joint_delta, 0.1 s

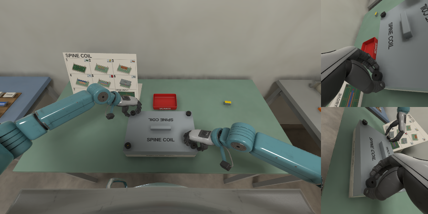R joints 16 53 -52 126 40 -51 3, 306 -148 105, -1 0 -100, 56 83 -1, 34, tips 15 22 124, 23 71 125, 7 71 125. L joints 47 38 -65 87 67 -48 -18, 482 146 103, 0 2 -100, -55 83 2, 34, tips 15 -22 124, 24 -71 125, 6 -72 126. Torso joints 459. Base. Head 0 53. Camera 101 0 667, 60 0 -80, 0 -100 0

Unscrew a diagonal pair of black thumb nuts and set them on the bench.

R381426577553259388746501t500500500i500500500m500500500 L547456495372713411134501t500500500i500500500m500500500
